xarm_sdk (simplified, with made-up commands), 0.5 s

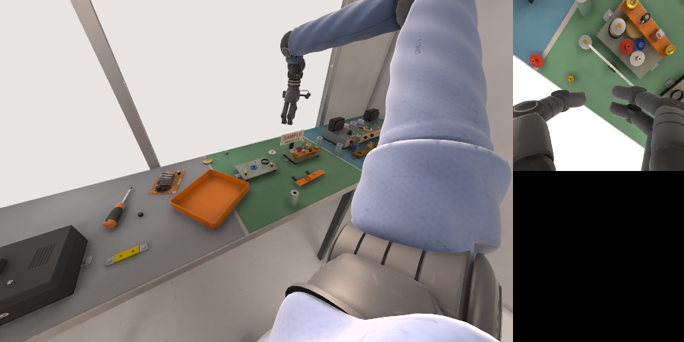R 689 -780 136, 0 1 -100, -43 90 1, 37, tips 0 -31 158, 15 29 160, -15 29 160. Base. Head -40 37. Camera 120 -64 487, 61 -51 -61, -65 -76 0
arm.set_servo_cartesian([689.2, -779.8, 136.1, 179.4, 0.0, -154.5])
arm.set_gripper_position(208)
arm.move_thumb(0.0, -30.7, 158.2)
arm.move_index(15.2, 29.0, 159.7)
arm.move_middle(-15.2, 29.0, 159.8)
base.move(0.0, 0.0, 0.0)
head.move(-40.3, 36.9)

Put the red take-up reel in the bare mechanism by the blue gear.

arm.set_servo_cartesian([722.7, -918.6, 111.9, 179.9, 0.1, -179.2])
arm.set_gripper_position(209)
arm.move_thumb(0.0, -30.2, 158.2)
arm.move_index(15.2, 28.6, 159.5)
arm.move_middle(-15.2, 28.6, 159.6)
